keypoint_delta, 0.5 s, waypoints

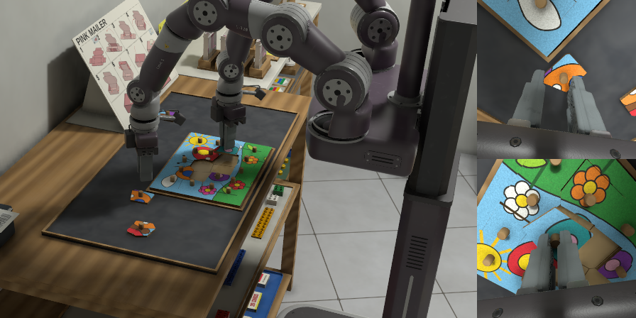R 11 980 1741, 1 100 1, 54 0 -84, 10. L -188 967 1558, -2 100 0, 27 0 -96, 28. Base. Camera 1041, 2 51 86, 100 -4 0

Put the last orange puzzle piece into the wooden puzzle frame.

R497518489504500490496500509 L482498480512500502495501496 B500500500
